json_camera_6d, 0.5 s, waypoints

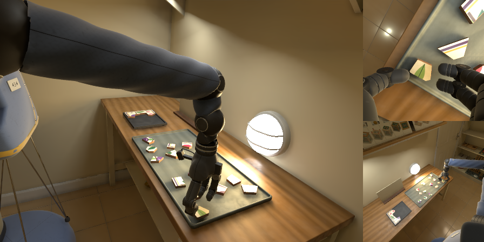R 54 245 686, -7 93 36, 51 -28 81, 46, tips 0 -35 158, 15 33 160, -15 34 161. Base. Camera 519, 7 -93 -37
{"arm": {"position": [0.054, 0.245, 0.686], "rotation": [-0.857, -0.240, 0.457, 0.512, -0.280, 0.812], "gripper": 0.046, "thumb": [0.000, -0.035, 0.158], "index": [0.015, 0.033, 0.160], "middle": [-0.015, 0.034, 0.161]}, "base": [0.000, 0.000, 0.000]}

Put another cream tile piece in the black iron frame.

{"arm": {"position": [0.057, 0.259, 0.686], "rotation": [-0.857, -0.240, 0.456, 0.511, -0.280, 0.812], "gripper": 0.047, "thumb": [0.000, -0.035, 0.159], "index": [0.015, 0.033, 0.160], "middle": [-0.015, 0.033, 0.160]}, "base": [0.000, 0.000, 0.000]}
